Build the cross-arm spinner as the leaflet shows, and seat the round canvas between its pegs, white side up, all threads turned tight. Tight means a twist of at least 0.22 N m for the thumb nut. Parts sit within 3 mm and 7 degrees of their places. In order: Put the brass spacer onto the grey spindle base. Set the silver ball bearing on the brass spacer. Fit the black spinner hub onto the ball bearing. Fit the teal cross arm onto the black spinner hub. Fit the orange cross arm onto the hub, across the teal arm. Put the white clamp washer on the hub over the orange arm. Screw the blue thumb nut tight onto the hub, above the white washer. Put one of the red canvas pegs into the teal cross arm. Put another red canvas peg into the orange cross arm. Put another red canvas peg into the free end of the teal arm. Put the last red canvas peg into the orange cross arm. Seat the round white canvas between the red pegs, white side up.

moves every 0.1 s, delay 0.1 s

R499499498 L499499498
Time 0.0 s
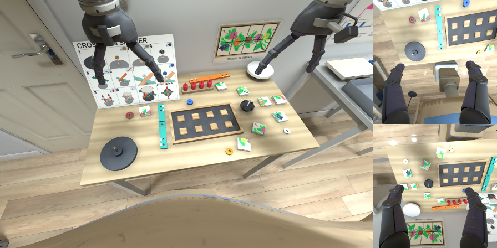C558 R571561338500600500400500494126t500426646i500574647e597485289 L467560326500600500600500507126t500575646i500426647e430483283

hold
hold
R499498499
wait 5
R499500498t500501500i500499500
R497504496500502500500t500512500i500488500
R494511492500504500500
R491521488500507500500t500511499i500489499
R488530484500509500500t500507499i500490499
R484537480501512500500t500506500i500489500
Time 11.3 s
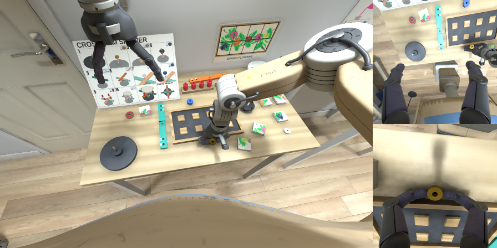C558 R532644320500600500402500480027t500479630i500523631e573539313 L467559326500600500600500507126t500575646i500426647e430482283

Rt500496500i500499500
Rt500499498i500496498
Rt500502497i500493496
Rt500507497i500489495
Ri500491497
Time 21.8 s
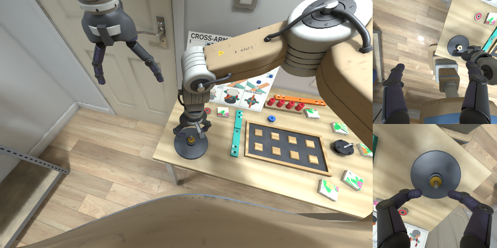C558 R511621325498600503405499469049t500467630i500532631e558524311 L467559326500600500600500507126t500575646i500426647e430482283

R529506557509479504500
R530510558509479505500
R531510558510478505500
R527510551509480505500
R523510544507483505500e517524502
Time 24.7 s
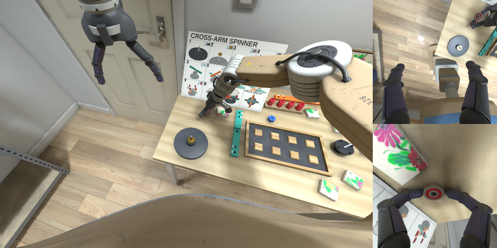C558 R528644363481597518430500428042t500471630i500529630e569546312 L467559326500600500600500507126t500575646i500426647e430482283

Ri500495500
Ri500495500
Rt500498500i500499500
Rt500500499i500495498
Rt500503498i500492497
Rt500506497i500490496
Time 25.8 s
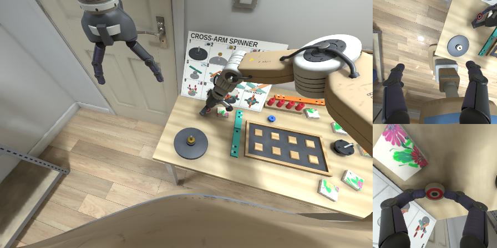C558 R528638362481597518432500427032t500475630i500524630e572541313 L467559325500600500600500507126t500575646i500426647e430482283

R484470466500490500500
R478476454500486500500
R475480446500483500500
R473480443499482500500e498482499
R473481444499482500500e493482500
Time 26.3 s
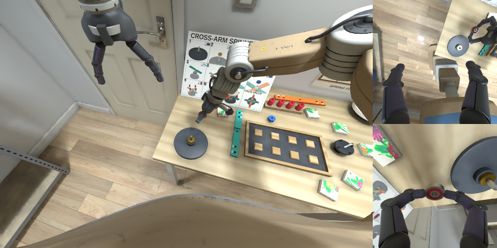C558 R517626340477596514451501413032t500475630i500524630e577530313 L467559326500600500600500507126t500575646i500426647e430482283

R475483448499483500500
R478487455499486500500
R483495464499489500500
R489502478499493500500
R496509490
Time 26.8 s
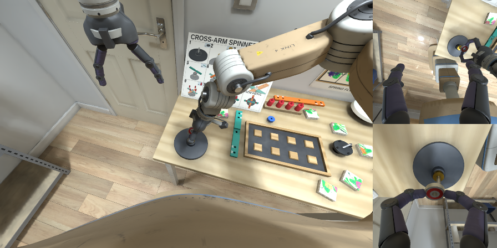C558 R507623320475597508472500404032t500475630i500524630e572528313 L467561326500600500600500507126t500575646i500426647e430483284

R499508497500499500500
hold
hold
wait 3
R501498500
hold
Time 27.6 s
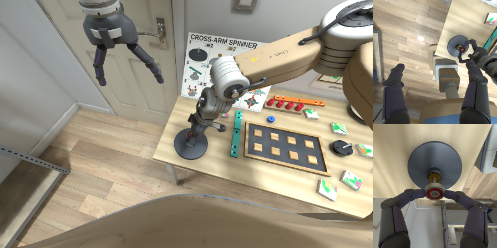C558 R507625319475597507473500404032t500475630i500524630e571529313 L467561326500600500600500507126t500575646i500426647e430483284

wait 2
R500500499
R500503499
R500506498
R500508498
R500510499
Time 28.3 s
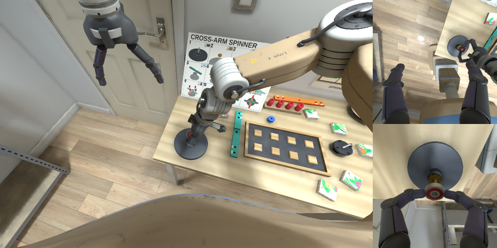C558 R507627319475597507473500404032t500475630i500524630e571531313 L467561326500600500600500507126t500575646i500426647e430483284

R500512499
R500512499
R501512499
R501509499
R500505499
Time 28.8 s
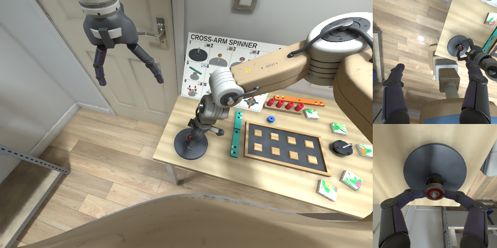C558 R507634319475597507473500404032t500475630i500524630e570536313 L467561326500600500600500507126t500575646i500426647e430483284

R500501499
hold
hold
R500499499t500505500i500492498
Rt500497507i500503509
Rt500473518i500526518
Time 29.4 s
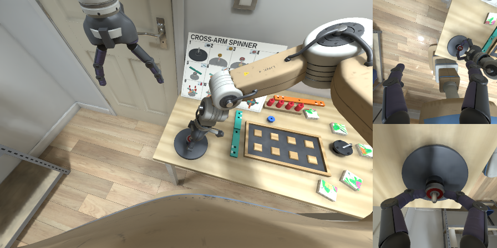C558 R507635319475597507473500404032t500475630i500524631e570537313 L467561326500600500600500507126t500575646i500426647e430483284

Rt500459516i500544516
Rt500458508i500544507
hold
Rt500487498i500512498
hold
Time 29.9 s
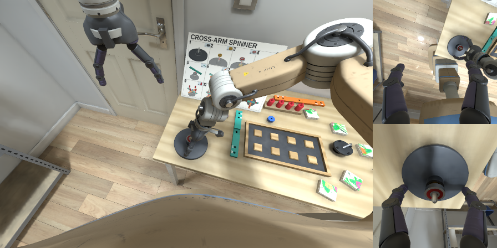C558 R507635319475597507473500404126t500429647i500571647e570537313 L467561326500600500600500507126t500575646i500426647e430483284

Rt500497499
R500494499t500512500i500488500
R500486499i500488500
R500473499t500512500i500489500
R501461499t500508499i500490499
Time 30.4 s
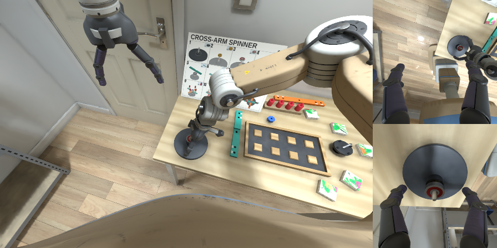C558 R507632319475597507473500404110t500436647i500563647e571533313 L467561326500600500600500507126t500575646i500426647e430483284

R510459500499504500500t500506499i500490499
R526466503499509499500t500505500i500489500e525474497
R542479505499515498500t500505500i500495500e533480495
R555490508499520497500t500507500i500496500
R561498508498522497500t500499500i500494500
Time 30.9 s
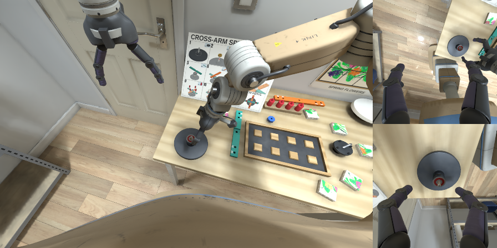C558 R520616321478597510458500409089t500445646i500551647e585522311 L467560326500600500600500507126t500575646i500426647e430483283

R564499509498522497500t500501500i500499500
R565499509498523497500t500502500
R564499509498523497500i500496500e545497481
R562499507498523498500i500501500e540497479
R563499505497523498500
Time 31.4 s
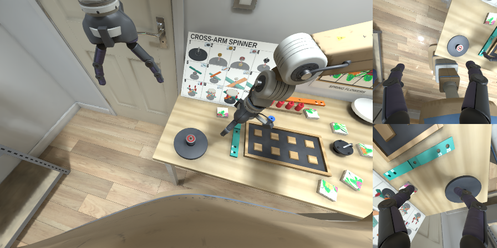C558 R555616327487598514423499436081t500450646i500547647e609521302 L467560326500600500600500507126t500575646i500426647e429483284

R563499503497523498500
R565499502497523497500
R563499500497523497500
R564498497497524498500
R563499494497523499500
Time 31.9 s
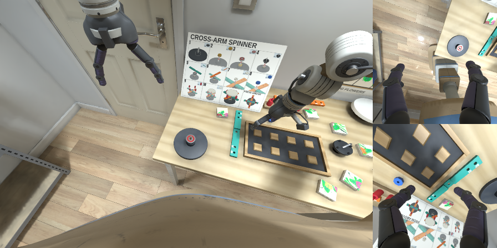C558 R585617328495599512405499469083t500450646i500549647e627523287 L467561326500600500600500507126t500575646i500426647e429483284

R564499492497523499500
R562498490497523499500
R563498488497523498500
R563498486497523499500
R562498484497523499500
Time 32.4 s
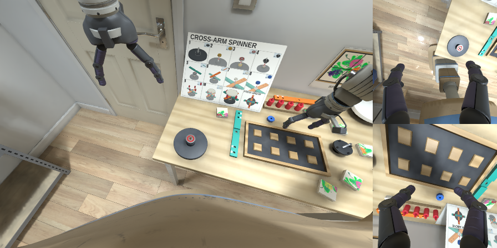C558 R618617323500600508400499509083t500450646i500549647e638528271 L467561326500600500600500507126t500575646i500426647e429483284

R561498483497523500500
R561499482497523500500
R560499483497522500500
R559498483497522499500
R552499485498519499500
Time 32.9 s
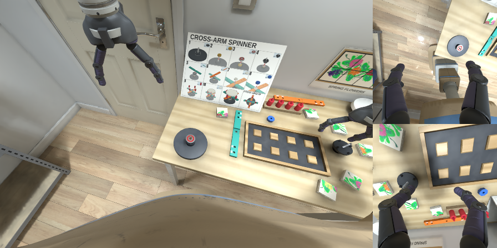C558 R653617314499600501414499552083t500450646i500549647e641531264 L467561326500600500600500507126t500575646i500426647e429483284

R542502488499515499500
R530507492499511499500
R515511496499506499500
R504510499
R500504499
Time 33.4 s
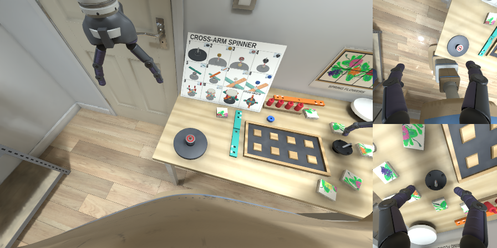C558 R667622310499600499424500566083t500450646i500549647e639532268 L466561326500600500600500507126t500575646i500426647e428483284

hold
hold
hold
hold
R498498499
R497498499
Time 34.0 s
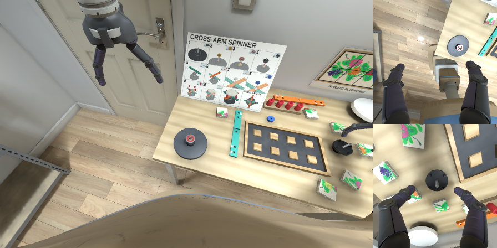C558 R667622311500600500424500565083t500450646i500549647e639533268 L466561326500600500600500507126t500575646i500426647e429483284

R497498498
hold
hold
hold
R497504501
R497511503501499500500
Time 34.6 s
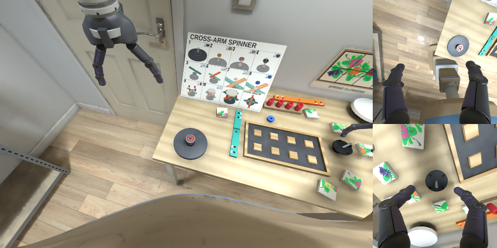C558 R666623311500600500424500565083t500450646i500549647e639533268 L466561326500600500600500507126t500575646i500426647e429483284

R497517503
R498519502
R498520500
R499518499
R499515499
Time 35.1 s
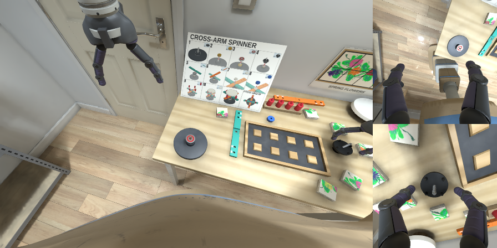C558 R666634312500600500424500565083t500450646i500549647e638537272 L467561326500600500600500507126t500575646i500426647e429483284

R499512499500500500500
R498507498
hold
hold
hold
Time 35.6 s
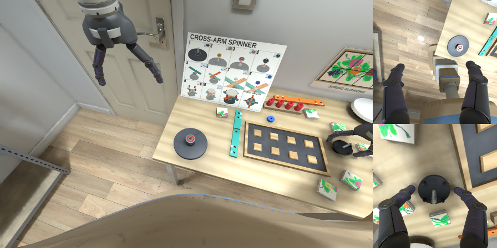C558 R666637312500600500424500565083t500450646i500549647e637539273 L466561326500600500600500507126t500575646i500426647e429483284

R499498499t500504500i500495500
hold
Rt500504500
Ri500495500
Rt500502500i500495500
Rt500502500i500495500
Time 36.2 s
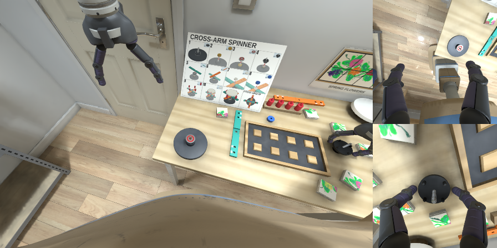C558 R666637312500600500424500565073t500454646i500543647e637539273 L467561326500600500600500507126t500575646i500426647e429483284

Rt500497500i500495500
Ri500495500
Ri500495500
Ri500495500
Ri500495500
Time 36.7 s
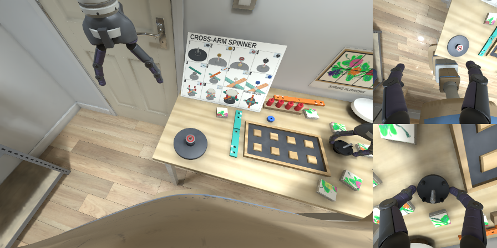C558 R666637312500600500424500565068t500452646i500537647e637539273 L467561326500600500600500507126t500575646i500426647e429483284

Ri500495500
Ri500495500
Rt500502500i500498499
Rt500510500i500490498
Rt500517499i500481495
R499496499t500520498i500475493
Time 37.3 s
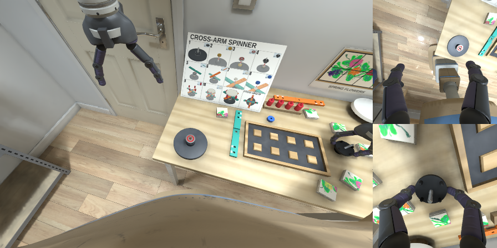C558 R666637312500600500424500565062t500454646i500533647e637539273 L467561326500600500600500507126t500575646i500426647e429483284

R499489499
R497481499t500519498i500473492
R487473499500497500500
R474471499500494500500
R458478500500489500500
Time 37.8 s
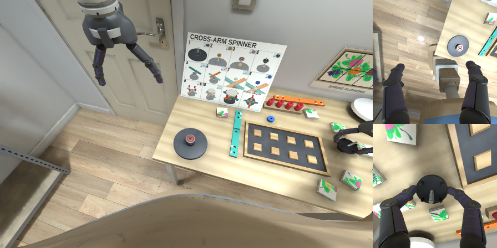C558 R663629312500600500422500563061t500455646i500532646e639535268 L466561326500600500600500507126t500575646i500426647e428483284

R445486501500485500500
R436491502500483500500
R433492502500483500500
R434493501499483501500
R433493501499482501500
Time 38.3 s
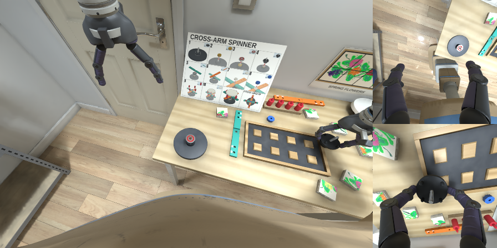C558 R634624314501600501408501540061t500455646i500532646e640533265 L466561326500600500600500507126t500575646i500426647e429483284

R433493502499483501500
R432493502500483501500e485494532
R432493502500482501500e480493537 Le501500503
R433493501499482501500e474491541
R434494501499483501500e468489543
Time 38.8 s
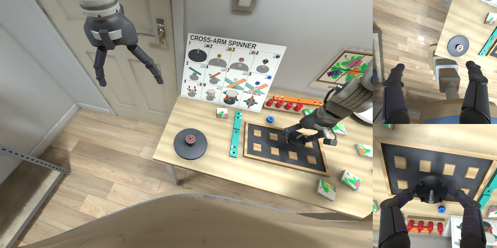C558 R598621315501600500400501507061t500455646i500532646e632531282 L467562326500600500600500507126t500575646i500426647e429484284

R434492501499483501500e463489543
R434492501500483501500e458491541
R433492502500482501500e451493540
R433493502500483501500e446488536
R435493501499483500500e443486531
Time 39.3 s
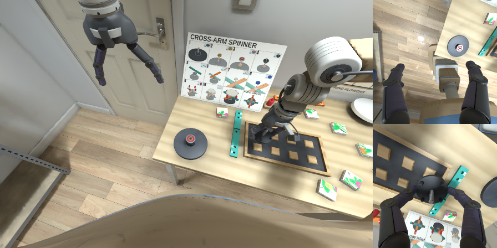C558 R568618316501600500402501479061t500455646i500532646e609525303 L467561326500600500600500507126t500575646i500426647e429483284

R436492501500483500500e441489525
R435492502500483501500
R435493502500483501500
R434493502500482500500
R437492501500483500500
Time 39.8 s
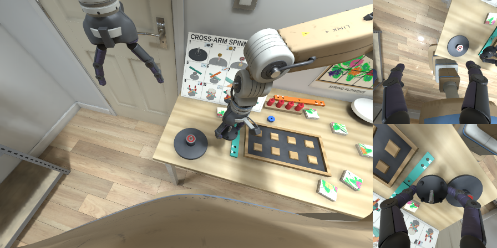C558 R535615318501600500413500451061t500455646i500532646e578521312 L467560326500600500600500507126t500575646i500426647e430483284

R439493501500484501500
R450497501501487501500
R460502500501489501500
R476507500501493501500
R490511500
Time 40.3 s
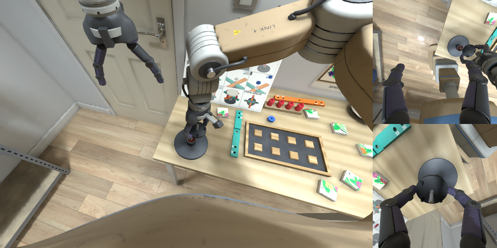C558 R509614319501600500427500431061t500455646i500532646e556522310 L467560326500600500600500507126t500575646i500426647e430483284

R499508500
R502503499500500500500e499500500
hold
hold
R499498496501500501500
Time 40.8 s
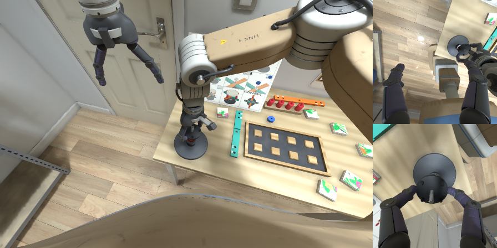C558 R508618319500600500428500430061t500455646i500532646e555524310 L467561326500600500600500507126t500575646i500426647e430483284

R498497495502500502500
R499497495
hold
hold
hold
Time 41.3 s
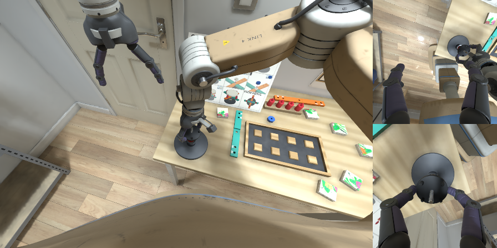C558 R507617318499600501428500430061t500455646i500532646e556523310 L467561326500600500600500507126t500575646i500426647e430483284

hold
hold
R502499499
R502500499
R502500499
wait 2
R499499499
R499501499
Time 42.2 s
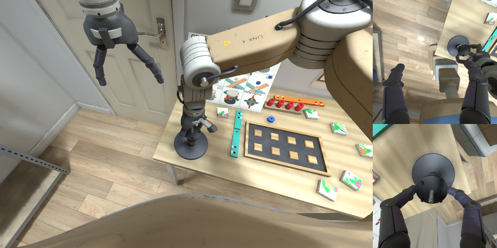C558 R507618318499600501428500430061t500455646i500532646e556524311 L467561326500600500600500507126t500575646i500426647e430483284

R499505499
R500508499
R500511499
R501512499
R501510499
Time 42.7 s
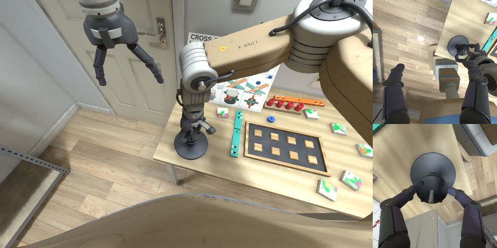C558 R507622318499600501428500430061t500455646i500532646e555527311 L467561326500600500600500507126t500575646i500426647e430483284

R500506499
R500502498
hold
hold
hold
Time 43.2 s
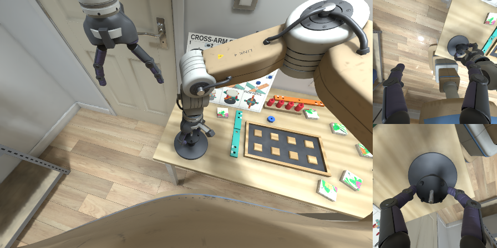C558 R507625318499600501428500430061t500455646i500532646e555529311 L467561326500600500600500507126t500575646i500426647e430483284

Rt500509499i500486497
Rt500499500i500499500
Rt500498500i500502500
Rt500496500i500504500
Rt500491500i500516500
Rt500491500i500516500
